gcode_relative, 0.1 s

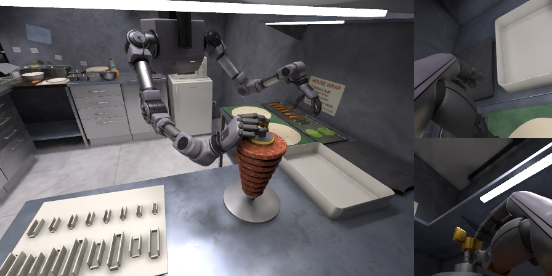R 725 -130 336, 64 76 6, 18 -23 96, 4, tips 14 33 124, 22 60 125, 5 45 62, -12 43 56, -28 40 51. L 592 424 207, 0 0 -100, -100 0 0, 96, tips 15 12 123, 26 -105 124, 5 -106 125, -16 -106 122, -40 -102 103. Base. Camera 1020 -592 590, -67 55 -50, 63 78 1

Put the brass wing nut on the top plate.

T1 G91 G1 X0.0 Y-0.4 Z-0.7 A0.0 B0.0 C0.0 S0.0
